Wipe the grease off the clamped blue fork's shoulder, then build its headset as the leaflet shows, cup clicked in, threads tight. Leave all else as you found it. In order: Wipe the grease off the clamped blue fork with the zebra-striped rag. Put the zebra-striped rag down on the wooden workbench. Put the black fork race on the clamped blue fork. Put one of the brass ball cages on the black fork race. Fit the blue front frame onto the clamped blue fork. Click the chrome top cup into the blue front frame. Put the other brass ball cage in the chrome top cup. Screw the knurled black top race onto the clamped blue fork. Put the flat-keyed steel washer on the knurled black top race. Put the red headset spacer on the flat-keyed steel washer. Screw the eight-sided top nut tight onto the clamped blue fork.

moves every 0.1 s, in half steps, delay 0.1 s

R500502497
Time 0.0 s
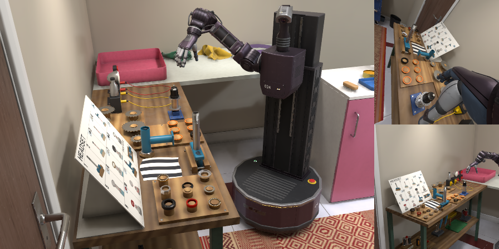C527 R499624643500600500437500422080t513490603i518589604m503590605r489590602l476588586e522597724

R500500497
R499494496e497498512
R499486496e497490512
R499478496e497480512
R500472497e497474515
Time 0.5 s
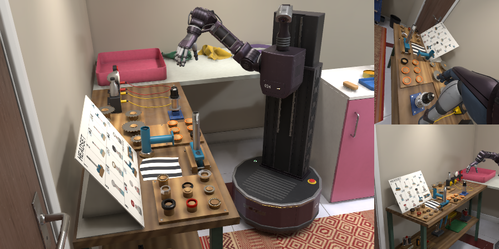C527 R499623643500600500437500422080t513490603i518589604m503590605r489590602l476588586e522595724

R500464497e497466515
R500456497e497460512
R500448497e499456511
R502444496e499456511
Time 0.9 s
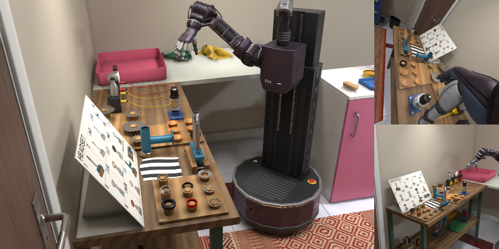C527 R499615643500600500437500422080t513490603i518589604m503590605r489590602l476588586e522588725

R501448494e499456511
R499450496e497456512
R499454496e497456515
R500452497e497456515
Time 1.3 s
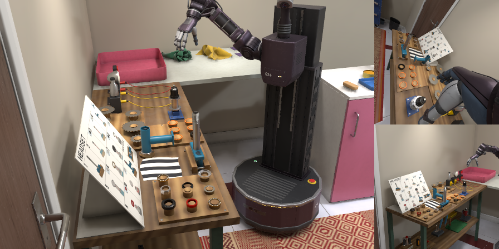C527 R499606643500600500437500422080t513490603i518589604m503590605r489590602l476588586e522579724

R500452497e497456515
R500452497e497456515
R500452497e497456515
R500454497e497458515
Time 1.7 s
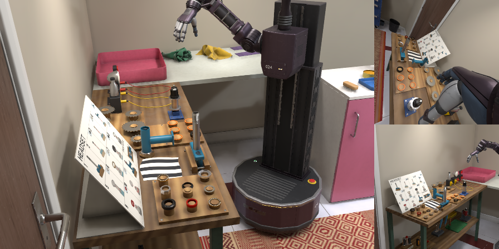C527 R499596643500600500437500422080t513490603i518589604m503590605r489590602l476588586e522569724

R499454496e498458514
R499454496e498458514
R499456496e497460515
R500458497e495462517
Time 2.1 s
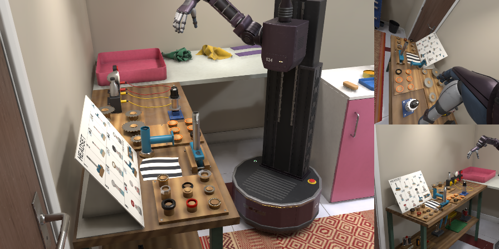C527 R499587643500600500437500422080t513490603i518589604m503590605r489590602l476588586e522560724

R500458497e495462517
R500458497e497460515
R501454494e498458514
R501454494e498458514
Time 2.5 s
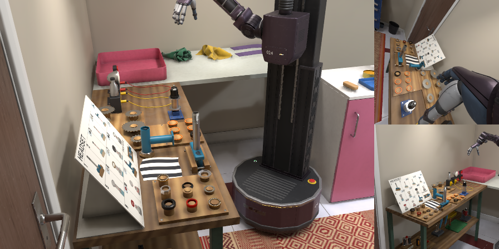C527 R499577643500600500437500422080t513490603i518589604m503590605r489590602l476588586e522551724

R501456494e497460515
R499456496e495460517
R500452497e495458517
R500452497e497458515
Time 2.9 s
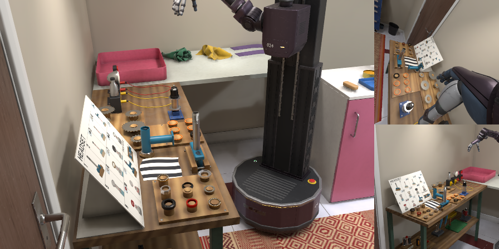C527 R499568643500600500437500422080t513490603i518589604m503590605r489590602l476588586e522542724

R500456497e498460517
R499460496e497462515
R499458496e495462517
R499454496e495460517
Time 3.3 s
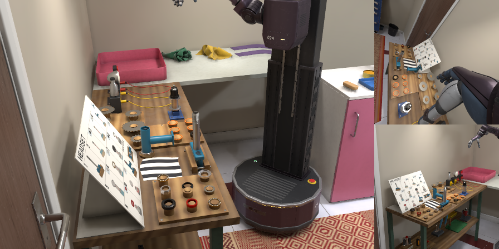C527 R499559643500600500437500422080t513490603i518589604m503590605r489590602l476588586e522533724

R499452496e497458515
R501456494e498458517
R502456496e498460517
R502458496e497462518
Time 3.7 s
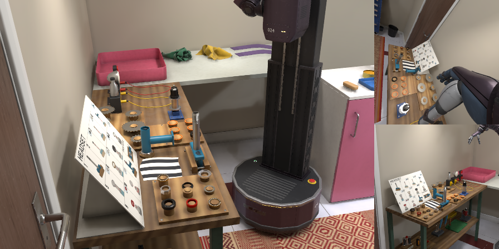C527 R499550643500600500437500422080t513490603i518589604m503590605r489590602l476588586e522524724

R499456496e495462517
R499458496e495462517
R499460496e497462518
R499466496e495464519
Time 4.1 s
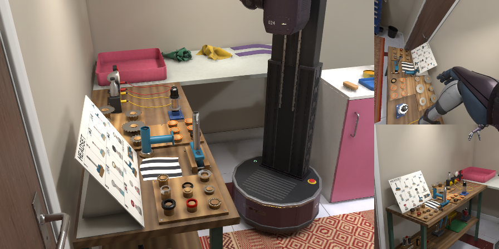C527 R499542643500600500437500422080t513490603i518589604m503590605r489590602l476588586e522516724

R499472496e493470521
R499482496e495482519
R501490494e497494518
hold
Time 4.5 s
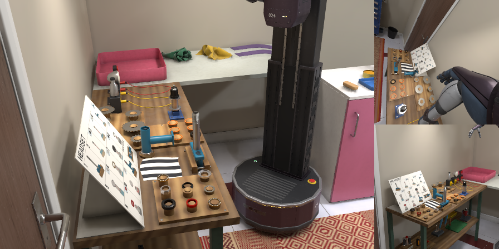C527 R499536643500600500437500422080t513490603i518589604m503590605r489590602l476588586e522509724

hold
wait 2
R501502494
R501508492500498497500
R502516486501494494500
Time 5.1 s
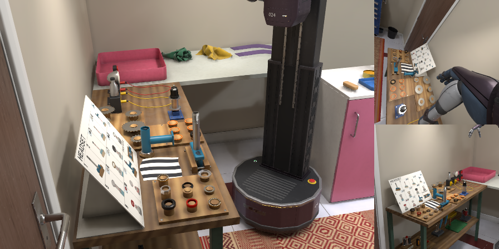C527 R499536643500600500437500422080t513490603i518589604m503590605r489590602l476588586e522508724

R505526481501490492500
R506536475501488489500e474530503
R509544473502484486500e467540501
R509550470501482482500e463546499
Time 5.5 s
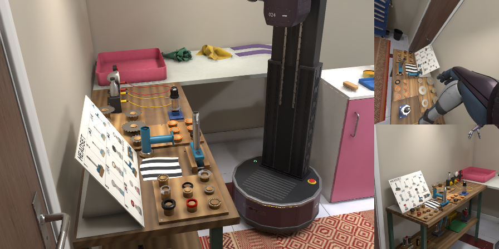C527 R500539641504600500440502420080t513490603i518589604m503590605r489590602l476588586e520511722

R511558468499480480500e462552497
R511564466497480477500e462560497
R512570467496480475500e460568498
R512574470495480471500e460574498
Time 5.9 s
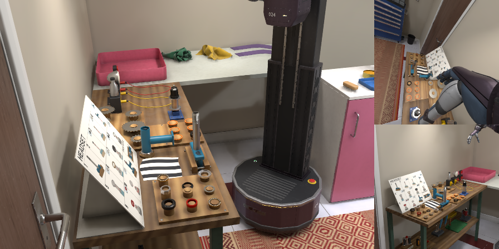C527 R502549636515599502451509413080t513490603i518589604m503590605r489590602l476588586e513519718

R512578473492480471500e461580503
R508580478491482469500e465586510
R506582485488484469500e468590515
R503582490487486467500e473594521
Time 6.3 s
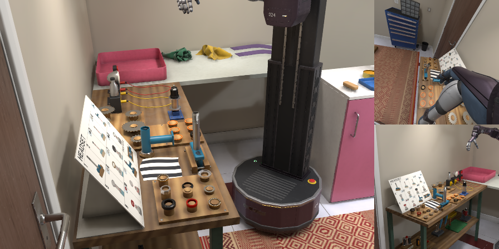C527 R506564631536593501467513406080t513490603i518589604m503590605r489590602l476588586e506533715

R498584497487490467500e480594529
R491584505485494468500e484598531
R487586513485500471500e491594543
R481586521485504471500
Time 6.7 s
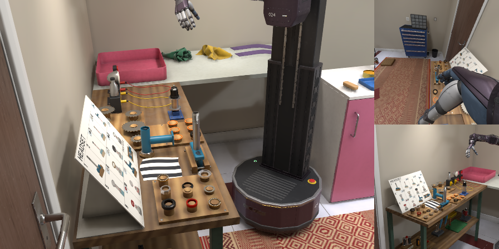C527 R506578630553585497476511404080t513490603i518589604m503590605r489590602l476588586e502551717

R477586529484506474500e505582555
R472582535485510478500e509582557
R469584545488512482500e516574564
R467582552490516485500e517558563
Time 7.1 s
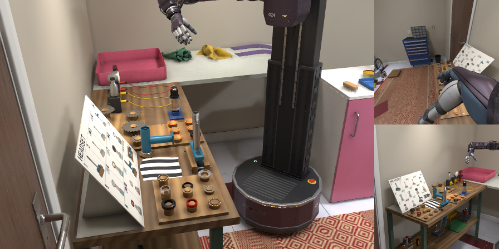C527 R502595636568572486475505403080t513490603i518589604m503590605r489590602l476588586e502567724

R465578556491518489500e521550565
R465574561494518492500e524540565
R466568563496518495500e524532563
R467562565498518497500e524518563
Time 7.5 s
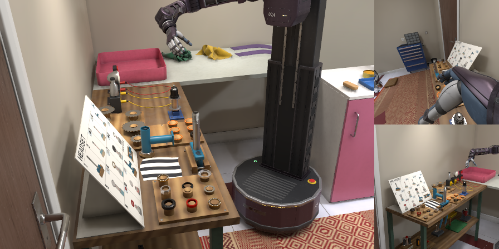C527 R495609646571565474465501406080t513490603i518589604m503590605r489590602l476588586e505577735

R470556565498518501500e523514558
R470552565500516503500e522506554
R473546562504514505500e519500546
R475538558504512505500e518496542
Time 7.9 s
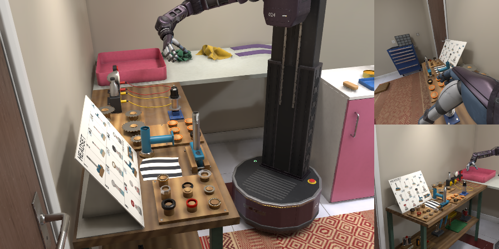C527 R489620659568564465454500411080t513490603i518589604m503590605r489590602l476588586e509581745

R477532552505512506500e517494538
R482528545505510506500e516494533
R484522538505508506500
R488518533504506505500
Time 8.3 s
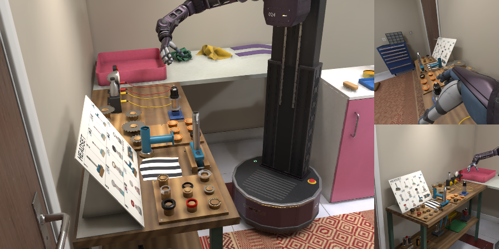C527 R484626669563567461448500415080t513490603i518589604m503590605r489590602l476588586e512580751

R490514526504504505500
R491512517
R493508511501502502500
R497506502501502502500
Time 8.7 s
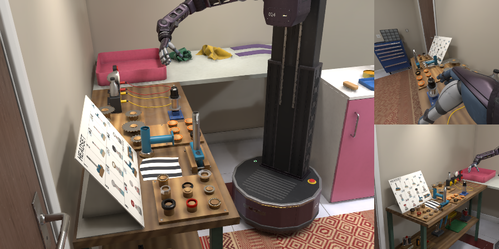C527 R481629676559570460444500417080t513490603i518589604m503590605r489590602l476588586e513578754

R499502498
hold
hold
hold
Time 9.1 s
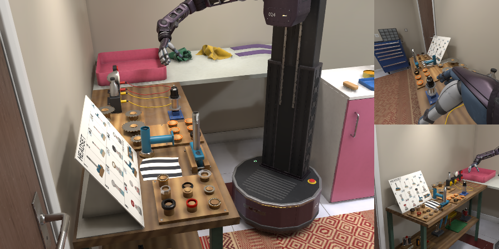C527 R481630677558571460444500417080t513490603i518589604m503590605r489590602l476588586e514578755

hold
hold
R501502492
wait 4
B502503498
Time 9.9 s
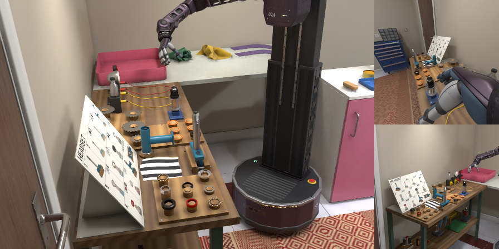C527 R481630677558571460444500417080t513490603i518589604m503590605r489590602l476588586e514578755

B505507496
B509512493
B512517490
B515522487
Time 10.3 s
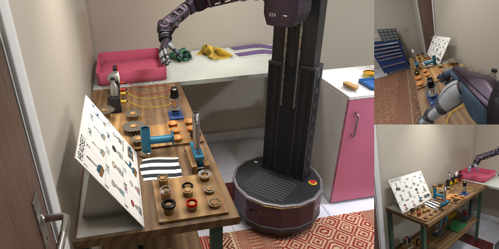C527 R481630676558571459443500418080t513490603i518589604m503590605r489590602l476588586e515578753

R501502494 B518527484
B522531481
B525535479
B527538477
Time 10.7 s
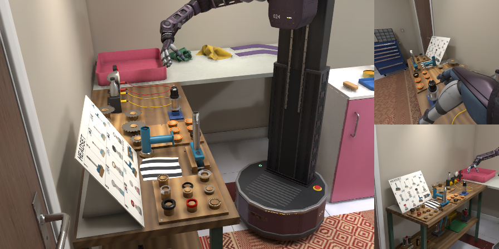C527 R484630670556571457440500420080t513490603i518589604m503590605r489590602l476588586e521578745

B530542475
B535546471
B536549471
B538553469
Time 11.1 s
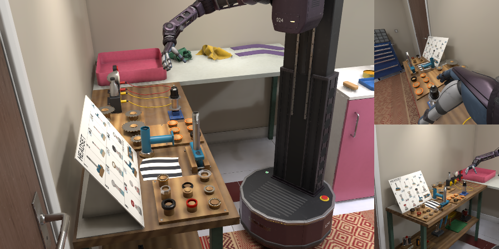C527 R486630659553570453433500425080t513490603i518589604m503590605r489590602l476588586e529577733

B539557469
B541556466
B543556465
B544558464
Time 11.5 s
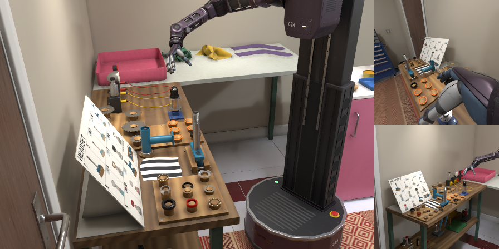C527 R490630643548571448427500432080t513490603i518589604m503590605r489590602l476588586e539579712

B544560463
B544561463
B545561463
B545561462
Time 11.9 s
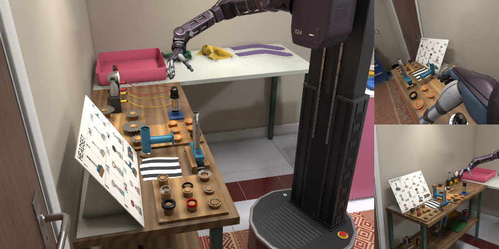C527 R491630626542571444420500440080t513490603i518589604m503590605r489590602l476588586e548578691

B545560463
B544559464
B543559464
B542558465
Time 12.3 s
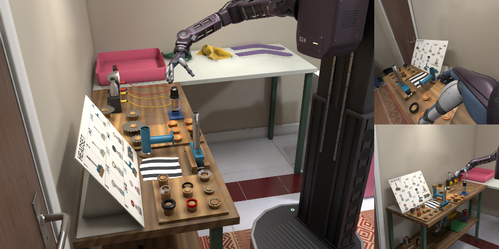C527 R491630613536571439414500448080t513490603i518589604m503590605r489590602l476588586e554578668

B540555466
B539552468
B537550469
B535549471
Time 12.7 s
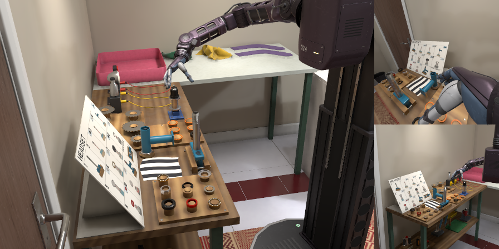C527 R489630596529571436409500458080t513490603i518589604m503590605r489590602l476588586e558578647

B532545474
B530541476
B527537477
B523533479
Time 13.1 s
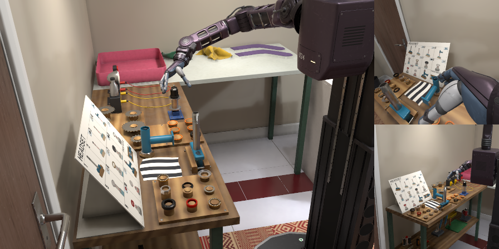C527 R486630584524571434406500466080t513490603i518589604m503590605r489590602l476588586e559578629

B520529482
B517525486
B514520488
B511515491
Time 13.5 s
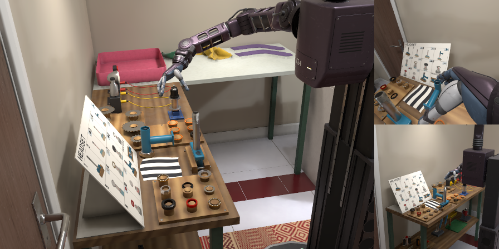C527 R484630576521571432404500471080t513490603i518589604m503590605r489590602l476588586e559578617

B508510494
B504506497
hold
hold
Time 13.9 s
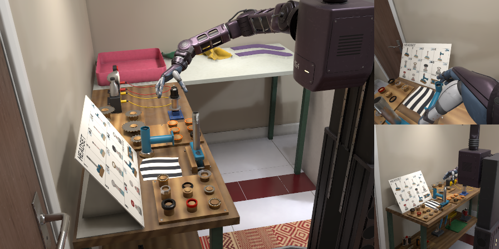C527 R483630574519571432404500473080t513490603i518589604m503590605r489590602l476588586e559578613

hold
hold
hold
R489510483508496504500t500505501i500495501m500494500r500494500l500496502
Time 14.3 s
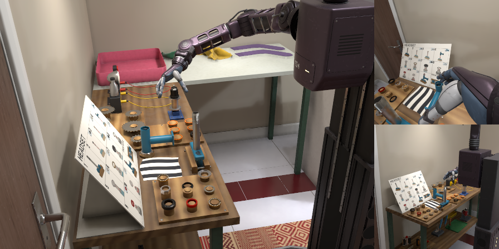C527 R483630574519571432404500473080t513490603i518589604m503590605r489590602l476588586e559578613

R476522470515490509500t500512501i500488501m500488500r500488500l500491504
R463534453523484513500i500487501m500488500r500488500l500492504
R455542447527482514500t500512500i500489500m500488500r500489500
R449546439529480518500t500506500i500498500m500498500r500494500l500495502
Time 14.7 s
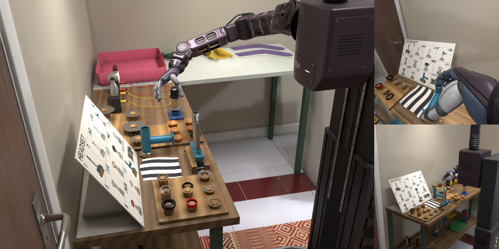C527 R480633570519575437405498469070t513498605i518580606m503581605r490581602l476582589e555582610

R447546437531478519500t501525498i500488500m500493500r500495500l501493502
R449548436533478519500t500507500i500498500m500498500r500497500l500495501
R453550435533478519500t501524496i500487499m500491499l500497500
R464560429532478518500t500491501i500503500m500499500l500499500
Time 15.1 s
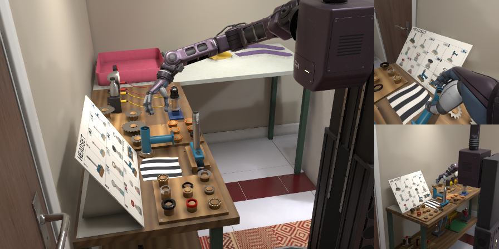C527 R470642560518588455411495455043t513515604i518569606m503573605r490573602l477574592e545591601

R477572426532478518500t500489501i500503500
R493584424532480518500i500506500
R507592423531480519500
R519596424527482517500e486536457
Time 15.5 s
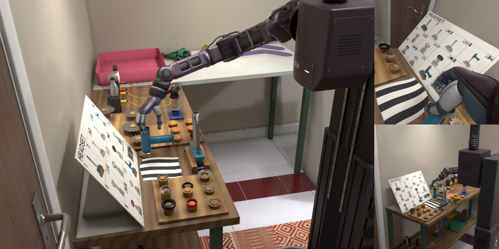C527 R464656546511597480420496440048t513510605i518570606m503571605r490571602l477573592e537597591

R524592430524482514500
R521576443520486512500
R518554458515490509500
R510530477
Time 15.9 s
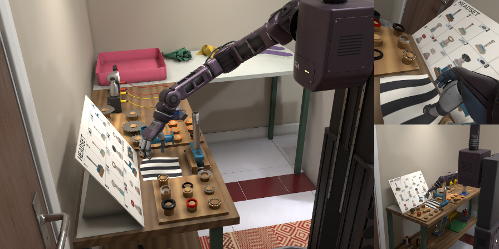C527 R467673533502600497428499431050t513508605i518571605m503571605r490571602l477573592e535604582

R505512491
hold
hold
hold
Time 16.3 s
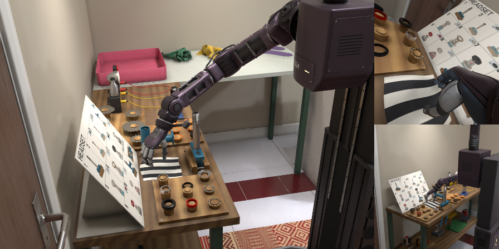C527 R468677530500600500429500430050t513508605i518571605m503571605r490571602l477573592e535606580

hold
hold
R504500502
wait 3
R502502499
R502506499
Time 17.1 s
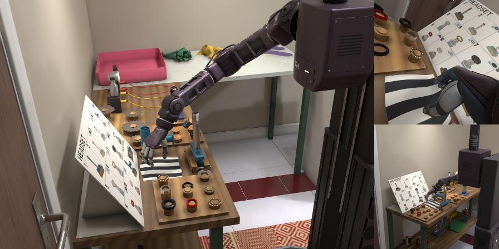C527 R468677531500600500429500430050t513508605i518571605m503571605r490571602l477573592e535606580

R502510499
R502512499
R502514499
R503514498
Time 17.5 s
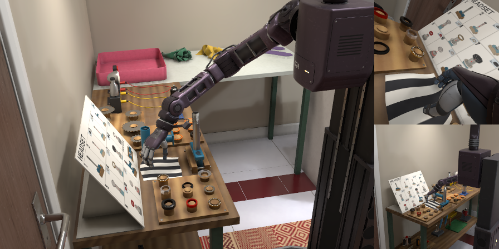C527 R468678531500600500429500430050t513508605i518571605m503571605r490571602l477573592e535607580

R503514498
R502514499
R500514497
R500514497
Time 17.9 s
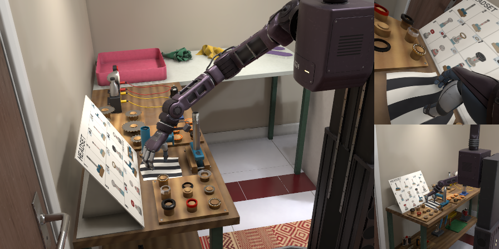C527 R469681531500600500429500430050t513508605i518571605m503571605r490571602l477573592e535608579

R502514499
R502514499
R502514499
R502514499
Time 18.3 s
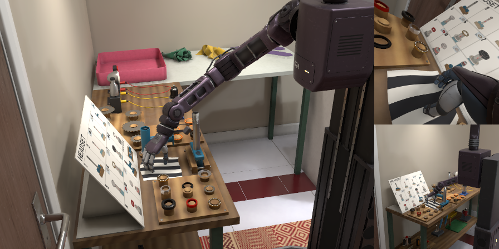C527 R469683531500600500429500430050t513508605i518571605m503571605r490571602l477573592e535609577

R502514499
R502500499
Rt500501499
hold
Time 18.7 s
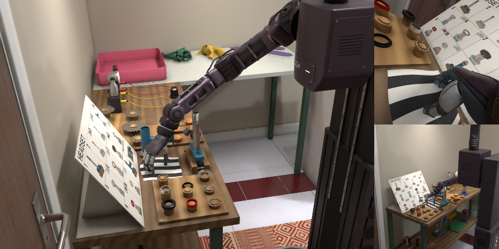C527 R469684530500600500429500430050t513508605i518570605m503571605r490571602l477573592e535610576

R500502500
hold
hold
hold
hold
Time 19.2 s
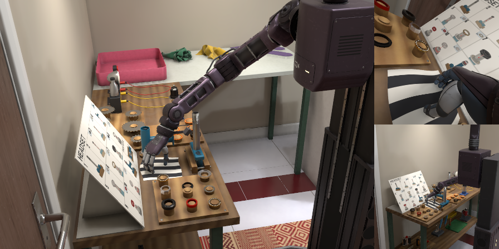C527 R469684531500600500429500430050t513508604i518570605m503571605r490571602l477573592e535610576

R502504499t500504501i500497500m500496500r500497500l500496500
Rt500506501i500495500m500495500r500495500l500495500
Rm500495500r500495500l500495500
Rt500504500i500495500m500495500r500495500l500495500
Rt500504500i500495500m500495500r500495500l500495500
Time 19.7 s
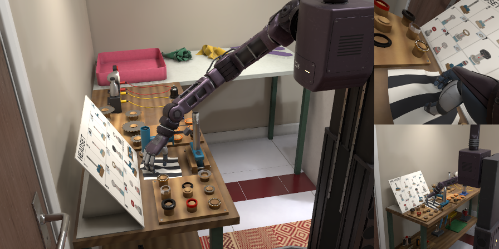C527 R469684531500600500429500430041t513512605i518566605m503566605r490567602l477567592e535610576

Rt500504500i500495500m500495500r500495500l500495500
Rt500504500i500495500m500495500r500495500l500495500
R502506499t500505500i500494500m500495500r500495500l500495500
Rt500505500i500494500m500495500r500495500l500495500
